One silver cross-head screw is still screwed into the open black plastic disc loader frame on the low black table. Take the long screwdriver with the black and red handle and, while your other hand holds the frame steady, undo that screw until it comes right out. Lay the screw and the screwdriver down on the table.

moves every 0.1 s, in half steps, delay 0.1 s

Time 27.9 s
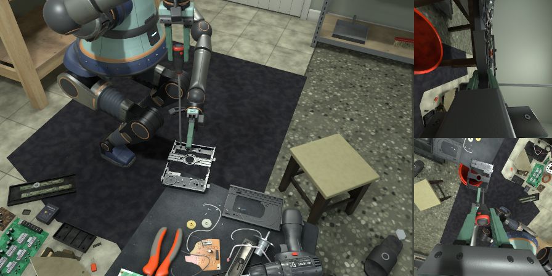C546 R487626442501600499400501494030e421594436 L494713439493516402496401484020e501670560

R496504500500390502500
R498504500500390502500e501510494
R498504498502390502500
R498504498500392502500e503512494
R498504498500398500500
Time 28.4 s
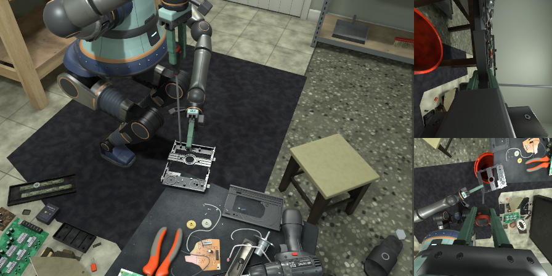C546 R486626441502600500453501412030e421596435 L494713439493516402496401484020e501670560

R498504498500436500500
hold
hold
hold
R500500500
R500498500500504500500
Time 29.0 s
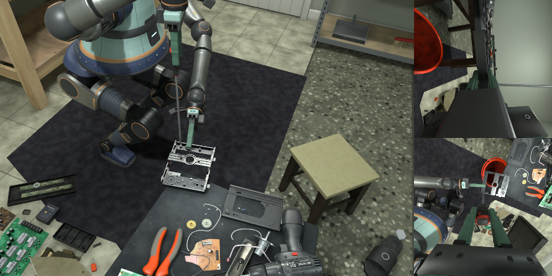C546 R486626441502600501489501401030e421597434 L494713439493516402496401484020e502670560

R500498500500522500500
R500500502500546500500e498492504 L500500500
R502500502500574500500e493484507
R502500502500596500500e490474515
R502500502500606500500
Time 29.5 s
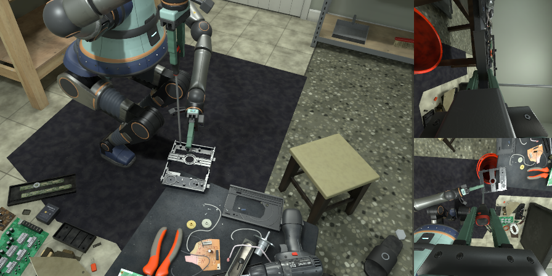C546 R486625441502600500448501415030e421596435 L494713439492516402497401484020e501669560

R502500502500608500500e495482511
R502500502500608500500
R502498502500608500500
R502500500500608500500
R502500498500608500500e499486510
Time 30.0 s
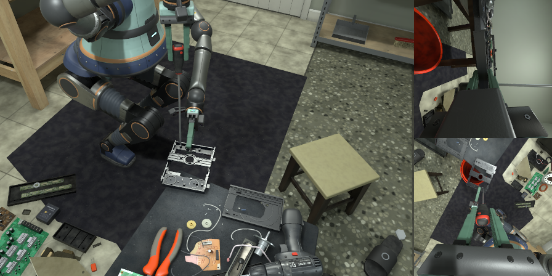C546 R487625442501600499400501500030e419591438 L494713439492516402497401484020e502670560

R502500498500608500500
R500498500500608502500e501482512
R500500498500606502500
R500500498500608502500
R500500498500608502500e504500502
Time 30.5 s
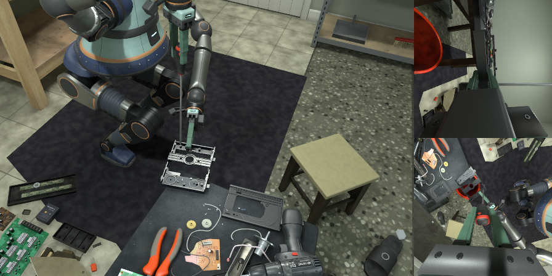C546 R487625441500600499448501585030e419587441 L494713439492516402497401484020e501669560

R500500498500608500500
R500500498500608500500e502502498
R498498498500608500500
R498500498500606500500
R498500498500608502500e500504498
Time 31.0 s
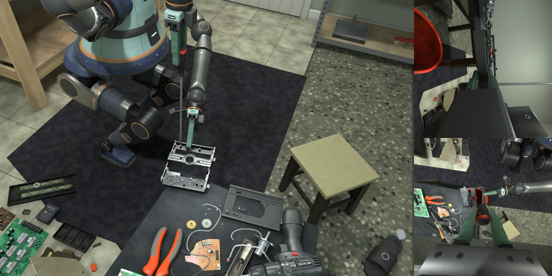C546 R487625440499600500545500589030e420587441 L494713439492516402497401484020e501669560

R498500500498608502500
R496500498498608502500e499506496
R496498500498608502500
R496500500500608502500e496504498
R496500501500608502500
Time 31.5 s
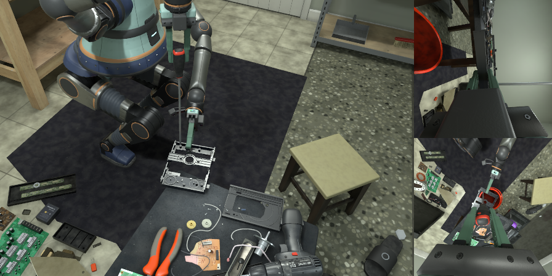C546 R487625440500600501600500508030e419587440 L494713439492516402497401484020e501669560

R496500500500608502500e498504498
R496500501500606502500
R496500501500608502500
R498500504500608502500
R498500504500602502500
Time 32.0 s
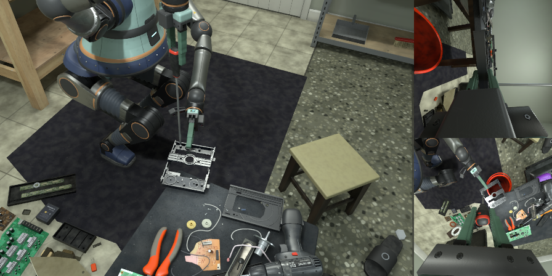C546 R486625440501600501559500419030e418588440 L494713439492516402497401484020e501670560

R498500502502562502500e497488510
R500498500502522502500
hold
R500500502
hold
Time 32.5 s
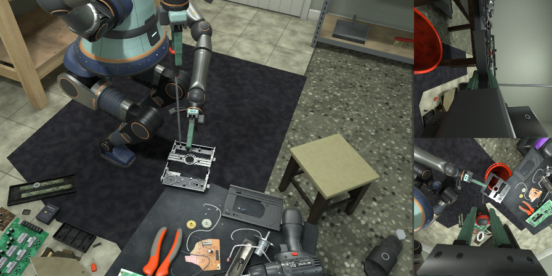C546 R486625441501600501524500403030e417585442 L494713439492516402497401484020e502670560

R498504502
R500506500502496500500e501512490
R500504500502478500500e504520484
R500504500502456502500
R500504498502428502500
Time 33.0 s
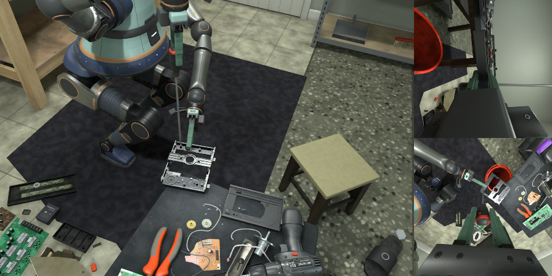C546 R486626441501600501535500406030e417587440 L494714439493516402497401484020e501670560

R500504498502406502500
R500504498504398502500e507514493
R502502500504398502500
R502502500504394502500e506508497
R502504500504394502500
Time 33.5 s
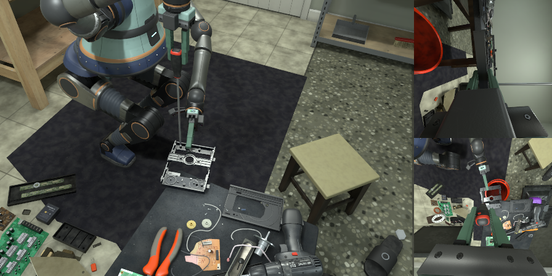C546 R487626440500600501594500467030e420591438 L494714439493516402497401484020e501670560

R502504502502396502500e509508495
R502504500502396502500
R500502500502396502500
R500504500502396502500e506510497
R500504502500396502500
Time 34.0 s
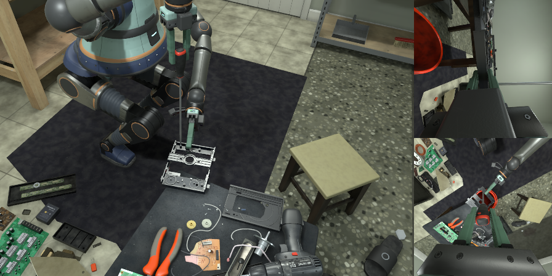C546 R487626440499600501580500560030e422593437 L494714439493516402496401484020e501670560

R502502502500396502500e504502500
R502504502502396502500e498492504
R500504502500394502500
R500502504500394502500e500504498
R500504502502396502500e496498501
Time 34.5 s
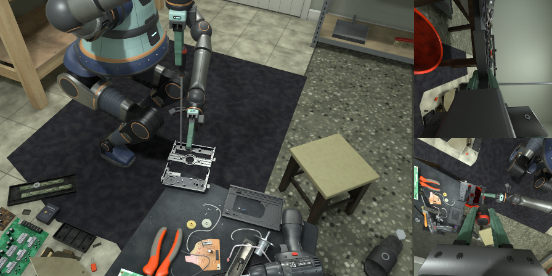C546 R487626441499600499496501600030e423593437 L494714439493516402496401484020e501670560

R500502502502394502500
R498504502502396500500e497506496
R498504502502398500500e492502499
R498502504500396500500e492498501
R498502502500394502500
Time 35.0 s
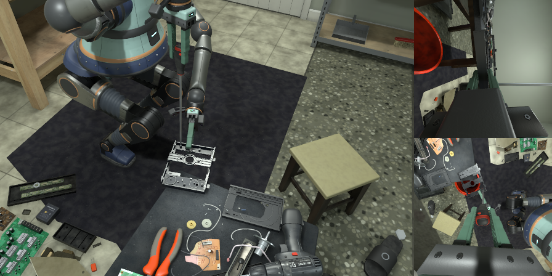C546 R487626441500600499416501554030e422593437 L494714439493516402496401484020e501670560

R498502500502394502500e496504498
R498504500502396502500e492500499
R496502501502396500500
R496502500502396500500e497508496
R498504500502396500500e494500501
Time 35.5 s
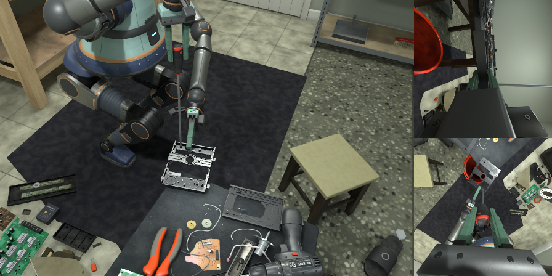C546 R486626441501600499408501460030e421594436 L494714439493516402496401484020e501670560

R500502500500396500500
R500502498502396500500e501510494
R499502496502396500500
R498502498502402500500
R500502500502440500500e500506496
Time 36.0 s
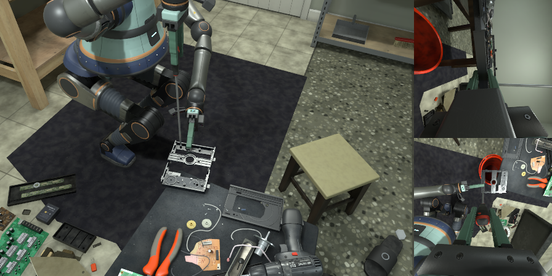C546 R486626441501600500472500404030e421596435 L494713439493516402496401484020e501670560

R500502500502478500500
hold
hold
R500500502
R500496502502504500500
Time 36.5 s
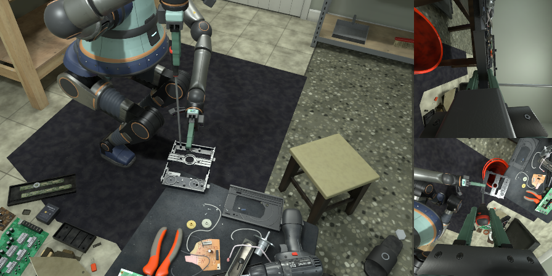C546 R486626441501600500499500400030e421596435 L494714439492516402497401484020e501669560

R502496502502522500500
R502498502502544500500
R502500502502570498500e493492505
R500500502500592498500
R501498504500602500500
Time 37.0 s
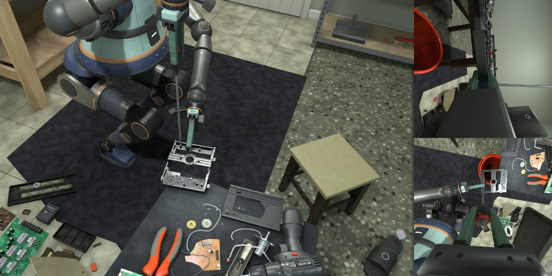C546 R486625441501600500458501409030e421595436 L494713439492516402497401484020e502670560

R502498502500602498500e493488507
R502500502500602498500
R502500500500602498500e495486507
R504500500500602500500
R502498500498602500500
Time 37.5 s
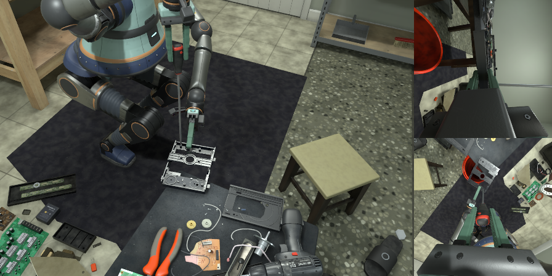C546 R487625441501600500402501483030e420592437 L494713439493516402497401484020e502670560

R502498498498604500500e497484512
R500500498498602500500
R502500498498602500500e499482512
R502500498498600500500
R500498498498602500500
